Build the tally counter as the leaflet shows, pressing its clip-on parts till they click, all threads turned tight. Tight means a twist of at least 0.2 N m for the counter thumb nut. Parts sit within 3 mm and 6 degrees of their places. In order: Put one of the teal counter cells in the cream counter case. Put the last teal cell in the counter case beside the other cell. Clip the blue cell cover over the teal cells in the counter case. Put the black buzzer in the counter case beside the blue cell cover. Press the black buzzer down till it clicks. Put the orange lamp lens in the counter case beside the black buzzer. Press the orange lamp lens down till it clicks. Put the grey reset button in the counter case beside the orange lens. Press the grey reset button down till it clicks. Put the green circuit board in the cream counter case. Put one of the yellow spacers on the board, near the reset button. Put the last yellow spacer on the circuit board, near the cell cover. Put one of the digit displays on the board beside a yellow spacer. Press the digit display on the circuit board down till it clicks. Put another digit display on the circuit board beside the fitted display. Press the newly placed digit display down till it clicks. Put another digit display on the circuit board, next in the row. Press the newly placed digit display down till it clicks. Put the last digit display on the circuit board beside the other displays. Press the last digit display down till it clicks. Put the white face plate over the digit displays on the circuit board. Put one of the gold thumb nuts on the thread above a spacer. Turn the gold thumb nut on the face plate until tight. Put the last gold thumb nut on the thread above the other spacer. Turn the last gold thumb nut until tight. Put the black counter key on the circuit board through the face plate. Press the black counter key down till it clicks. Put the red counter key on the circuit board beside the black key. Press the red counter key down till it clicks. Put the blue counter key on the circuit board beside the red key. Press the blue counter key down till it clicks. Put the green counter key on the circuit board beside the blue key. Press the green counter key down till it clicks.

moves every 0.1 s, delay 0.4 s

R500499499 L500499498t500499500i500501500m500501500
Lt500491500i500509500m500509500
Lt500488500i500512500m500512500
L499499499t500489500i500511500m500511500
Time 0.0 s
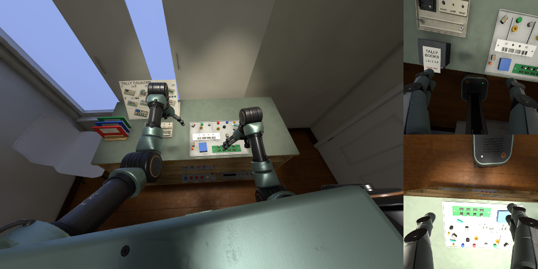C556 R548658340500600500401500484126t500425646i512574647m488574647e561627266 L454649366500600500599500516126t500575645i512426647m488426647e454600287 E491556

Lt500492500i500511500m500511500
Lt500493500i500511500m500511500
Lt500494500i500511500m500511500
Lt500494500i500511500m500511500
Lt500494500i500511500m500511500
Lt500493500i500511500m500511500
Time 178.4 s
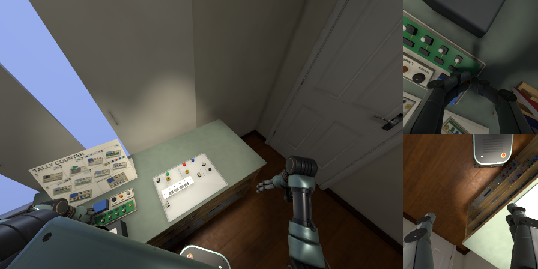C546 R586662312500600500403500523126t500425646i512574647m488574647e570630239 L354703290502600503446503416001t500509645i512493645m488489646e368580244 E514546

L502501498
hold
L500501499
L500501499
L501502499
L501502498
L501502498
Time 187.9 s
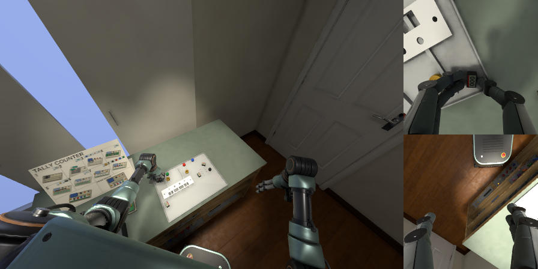C546 R586662311500600500403500523126t500425646i512574647m488574647e570630238 L426714352500600500400500496019t500519646i512482647m488483647e425624278 E514546

Lt500477488i500516492m500518491
Lt500469481i500523488m500525487
L500496499t500470483m500525488
L501491499
L501484499
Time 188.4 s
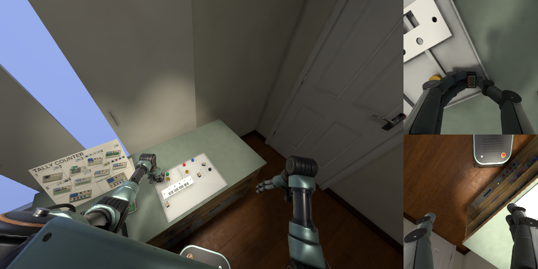C546 R586662311500600500403500523126t500425646i512574647m488574647e570630238 L426714352500600500400500496013t500516646i512485647m488486647e424624278 E514546

L500478499
L499474498
L499474498
L500480499
L500487499
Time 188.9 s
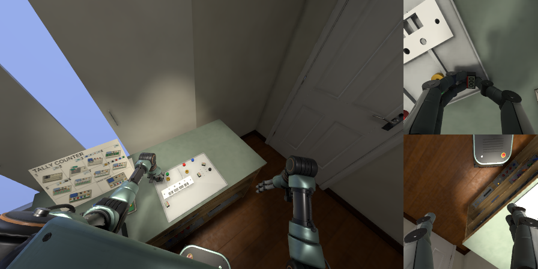C546 R586662311500600500403500523126t500425646i512574647m488574647e570630238 L426710352500600500400500496011t500515645i512486646m488486647e423625276 E514546

hold
hold
hold
hold
hold
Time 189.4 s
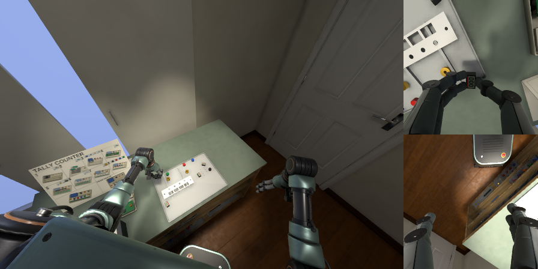C546 R586662311500600500403500523126t500425646i512574647m488574647e570630238 L426700352500600500400500497011t500515645i512486646m488486647e419625274 E514546

L494499494500503500500
L485499487500508499500
L471499475500514499500
L460499465501519499500
L452499458500521499500
L450499457500522499500
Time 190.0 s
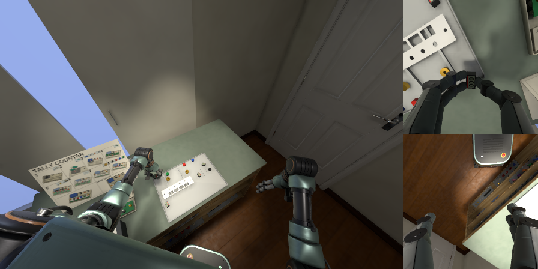C546 R586662311500600500403500523126t500425646i512574647m488574647e570630238 L423700349500600500400500501011t500515645i512486646m488486647e416624272 E514546

L451499458500522499500
L450500457500522499500
L451499458499522499500
L452499458499522499500
L450499457499522499500
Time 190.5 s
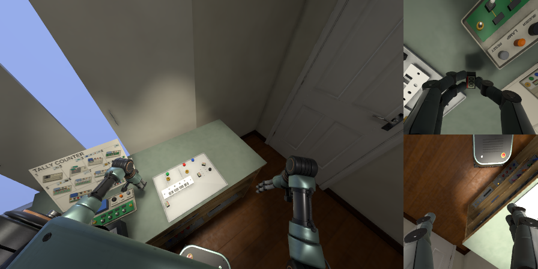C546 R586662311500600500403500523126t500425646i512574647m488574647e570630238 L400700330501600500407501537011t500515645i512486646m488486647e393615256 E514546

L452500458500521499500
L456502461500522500500
L464504468499521500500
L473509476499519500500
L481512483499516500500
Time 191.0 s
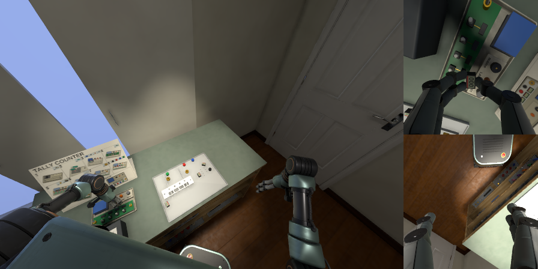C546 R586662312500600500403500523126t500425646i512574647m488574647e570630238 L375701309503600498428503569011t500515645i512486646m488486647e374593247 E514546

L491512491500510500500
L497508495500506500500
L500504498
hold
hold
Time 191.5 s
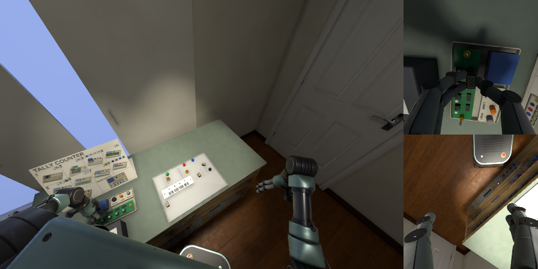C546 R586662312500600500403500523126t500425646i512574647m488574647e570630238 L362706298503600496452505587011t500515645i512486646m488486647e373591245 E514546

Lt500472485i500523489
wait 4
L501498499
hold
hold
hold
L500500499500501500500
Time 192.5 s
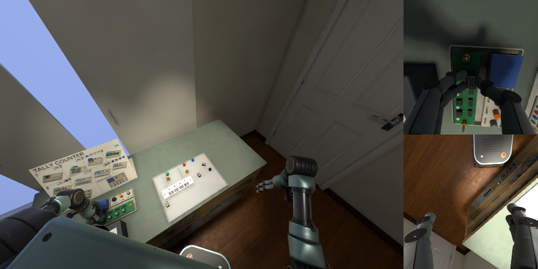C546 R586662312500600500403500523126t500425646i512574647m488574647e570630238 L362707298502600496454505589011t500515645i512486646m488486647e374592245 E514546

L500501500500502500500
L500501500
L500501500
L500504499
L501506499
L501506499
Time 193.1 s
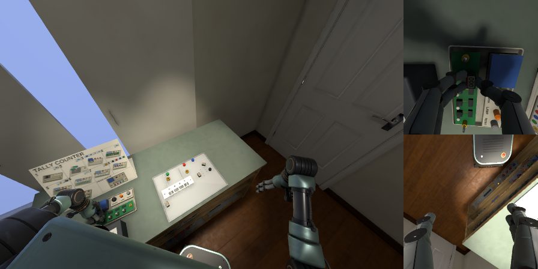C546 R586662312500600500403500523126t500425646i512574647m488574647e570630238 L361707298502600496455505589011t500515645i512486646m488486647e374593245 E514546

L501505499
hold
hold
hold
hold
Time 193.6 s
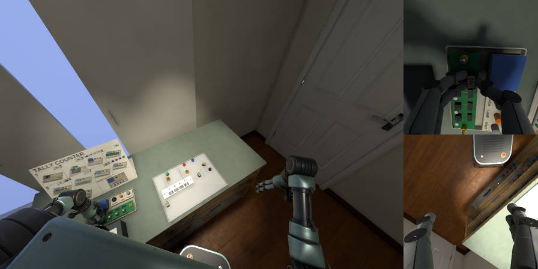C546 R586662312500600500403500523126t500425646i512574647m488574647e570630239 L361710298502600496455505589011t500515645i512486646m488486647e376597245 E514546

hold
L501500499t500485494i500513495m500514495
L500499500t500499500i500501500m500501500
Lt500501500i500499500m500499500
L500499501t500502500i500498500m500498500
L500498500t500503499i500497499m500497499
L500497499t500503500
L501494499t500502500i500498500m500498500
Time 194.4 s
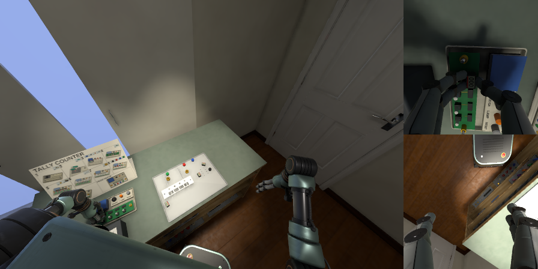C546 R586662312500600500403500523126t500425646i512574647m488574647e570630239 L361710298502600496455505589013t500515645i512485646m488486647e376597245 E514546

L501492498m500498500
L502490495501500500500m500497500
L504490492501500501500t500501500i500499500m500498500
L506493487501500501500t500502500
L507497486502500501500
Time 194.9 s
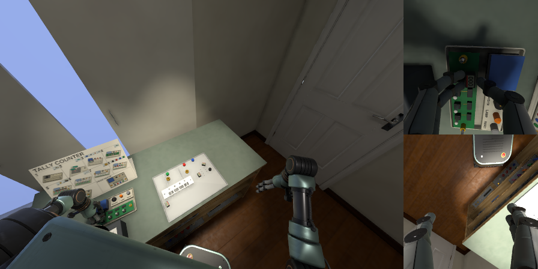C546 R586662312500600500403500523126t500425646i512574647m488574647e570630238 L361709298502600496455505589020t500519645i512481646m488482647e375595245 E514546

L505500489
L503502494
L502505497
L501508499
L500509499t500501501
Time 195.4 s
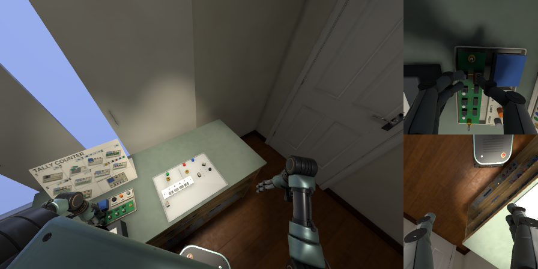C546 R586662312500600500403500523126t500425646i512574647m488574647e570630238 L363706294501600498455502589024t500521645i512480646m488480647e371588242 E514546

L501512498
L501515497t500504503
L501517497t500506504
Lt500508505
Lt500510506
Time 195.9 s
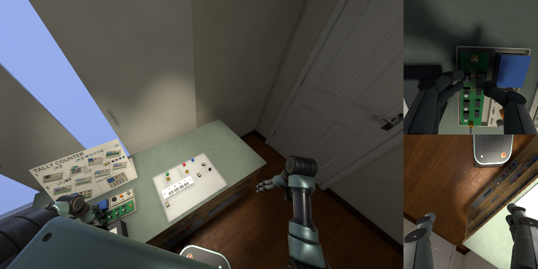C546 R586662312500600500403500523126t500425646i512574647m488574647e569630239 L363708294500600500455500589020t500518643i512480646m488480647e372591242 E514546

L502515494t500512507
Lt500513508
L502514494t500515508
L502510494t500516508
L502506495t500516508
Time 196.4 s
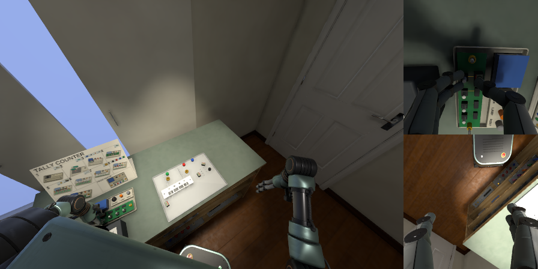C546 R585662312499600500403499523126t500425646i512574647m488574647e569630240 L362708296499600501456499590018t500515641i512480646m488480647e372592243 E514546

L501502496t500516507
L500499498
L500498499
L500496501
L503491502499496500500t500508501
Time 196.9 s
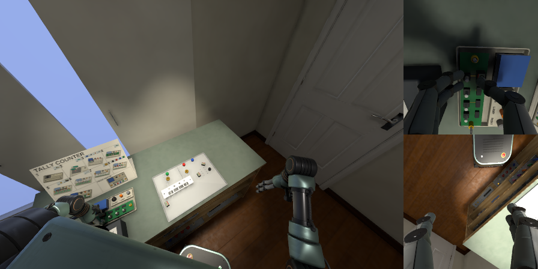C546 R586662312500600500403500523126t500425646i512574647m488574647e569630240 L363707294500600500455500589023t500520646i512480646m488480647e371589243 E514546

L509487504500490500500t500499498
L525488511500481500500t500491496
L541492517500474500500t500490496
L552496522500470500500t500493497
L555498523500470500500
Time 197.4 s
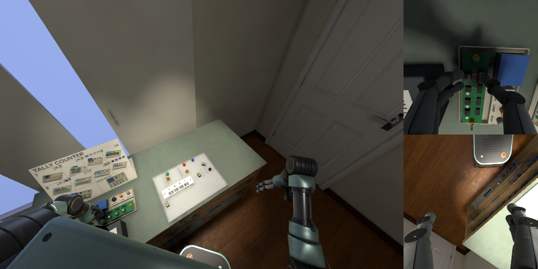C546 R586661312500600500403500523126t500425646i512574647m488574647e571630238 L365704294500600499452501587035t500533650i512480646m488480647e370584243 E514546

L555499522500470500500
L556499520501470500500t500499500
L557499517501470500500
L557499515500470500500
L559499512500470500500
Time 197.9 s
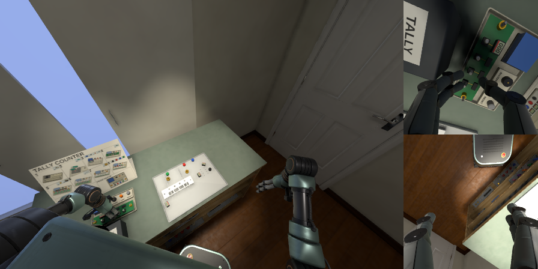C546 R586662312500600500403500523126t500425646i512574647m488574647e570630239 L387702304501600499417501556025t500522645i512480646m488480647e377597242 E514546

L559499508500471500500
L560499505500470500500
L559500502500470500500
L552502500500470501500
L545504499500471501500
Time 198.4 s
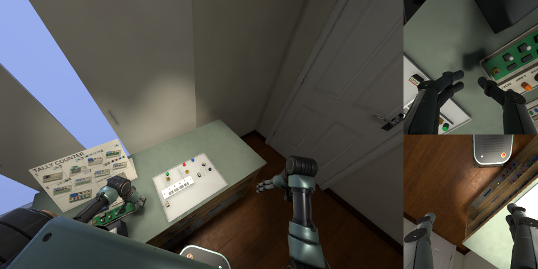C546 R586662312500600500403500523126t500425646i512574647m488574647e570630238 L413702312501600500401501511024t500522645i512480646m488480647e393615240 E514546

L534508499500475500500
L523511499500480500500
L513511499500485500500
L504508500500492500500
L500504499
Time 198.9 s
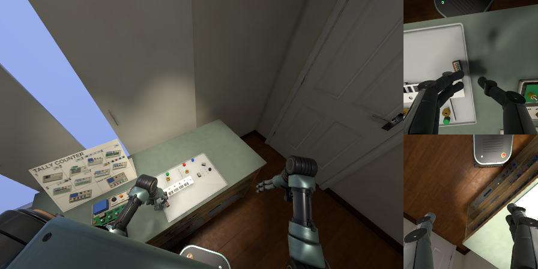C546 R586662312500600500403500523126t500425646i512574647m488574647e570630238 L443703314500600500411500455024t500521645i512480646m488480647e425630238 E514546

L499501499500499499500
hold
hold
hold
hold
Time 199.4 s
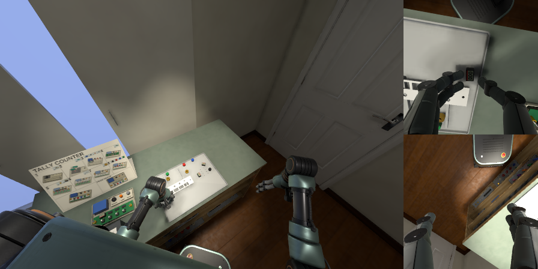C546 R586662311500600500403500523126t500425646i512574647m488574647e570630238 L448707314500600500420499440024t500521645i512480646m488480647e430631238 E514546

hold
L499500499
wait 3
L501505501501499501500
L502511501
L502513501
L501511500
L500507500
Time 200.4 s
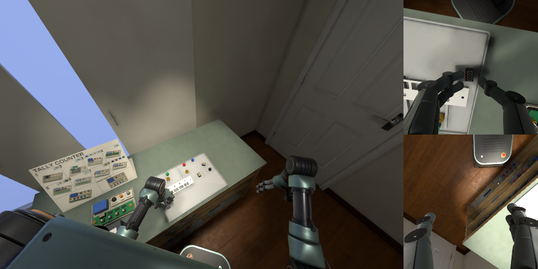C546 R586662312500600500403500523126t500425646i512574647m488574647e570630238 L447707314500600500421500439024t500521645i512480646m488480647e429631238 E514546

L500503500
L501501500
L503500501
L504499502
L503499502
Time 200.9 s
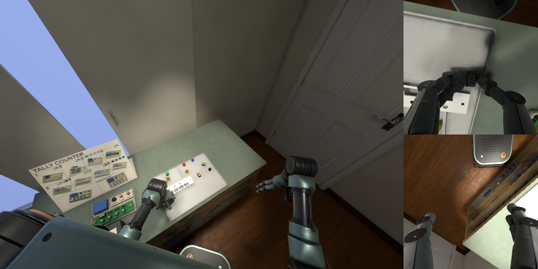C546 R586662311500600500403500523126t500425646i512574647m488574647e570630238 L448713314499600500421500439024t500521645i512480646m488480647e431632240 E514546

hold
L499500498
L498500497
L498501498t500496500i500503500m500504500
L499501499t500495500i500504500m500505500
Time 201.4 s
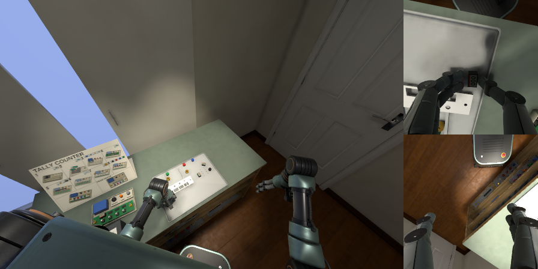C546 R586662311500600500403500523126t500425646i512574647m488574647e570630238 L449713315499600500421500439024t500521645i512480646m488480647e432632241 E514546

L499501499t500495500i500504500m500505500
Lt500495500i500504500m500505500
Lt500499500i500504500m500502500
Lt500495498i500503499m500504499
L500499499t500483492i500512495m500513494
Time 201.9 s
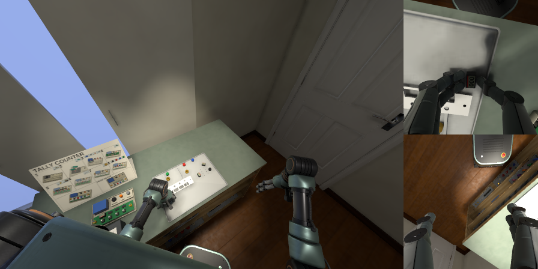C546 R586662312500600500403500523126t500425646i512574647m488574647e570630238 L449714315500600500421500439018t500518646i512483646m488483647e432632240 E514546

L500496499t500472485i500520491m500521490
L500491499t500470483i500522489m500524488
L500484499i500523490
L500479499t500472484
L500475499
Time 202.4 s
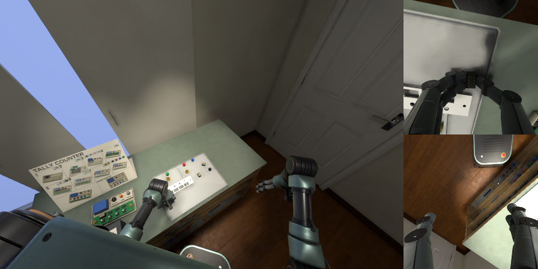C546 R586662312500600500403500523126t500425646i512574647m488574647e570630238 L449714315499600500421500439013t500515645i512485646m488486646e432632240 E514546

L500474499i500523489
L500480499
L500488499
L500494499
hold
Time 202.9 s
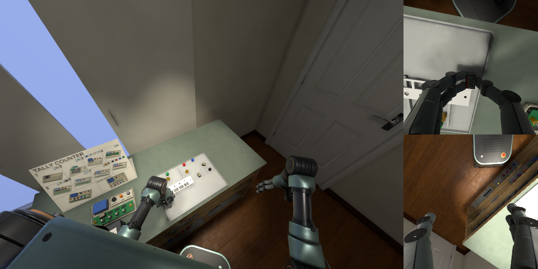C546 R586662312500600500403500523126t500425646i512574647m488574647e570630238 L449705315499600501421500439011t500514644i512485646m488486646e430631238 E514546

hold
hold
hold
L491500498500505500500
L481500497500512500500
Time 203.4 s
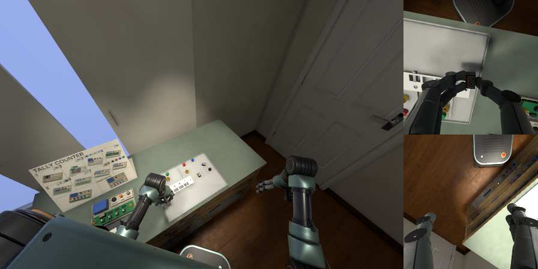C546 R586662312500600500403500523126t500425646i512574647m488574647e570630238 L449700315499600500421500439011t500514644i512485646m488486646e429631238 E514546

L464499494500521499500
L450499492500529499500
L441500490501533499500
L438500490501535499500
L439499490500534499500
L440499490500534499500
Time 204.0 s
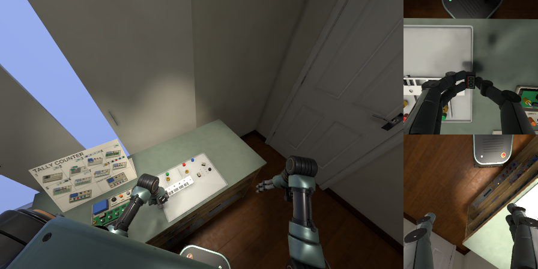C546 R586662311500600500403500523126t500425646i512574647m488574647e570630238 L435700313500600500408500462011t500514644i512485646m488486646e414627237 E514546

L439499490500534499500
L438499489500534499500
L440499490500533500500
L440500490500534500500
L445501491499535500500
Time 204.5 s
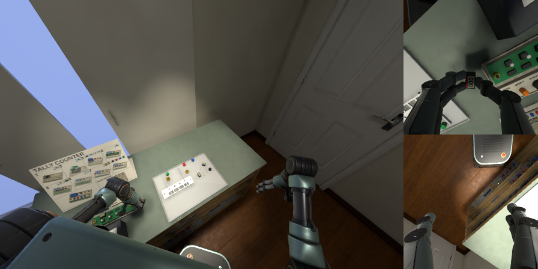C546 R586662312500600500403500523126t500425646i512574647m488574647e570630238 L404700308502600500403502523011t500514644i512485646m488486646e383606240 E514546

L453504492499534500500
L467509494500529500500
L478512495500524500500
L489512496500517500500
L496508498500511500500
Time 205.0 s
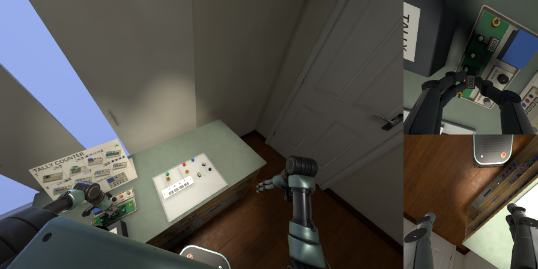C546 R586662312500600500403500523126t500425646i512574647m488574647e570630238 L378701304503600498428504569011t500514644i512485646m488486646e373591244 E514546

L500503499
hold
hold
hold
hold
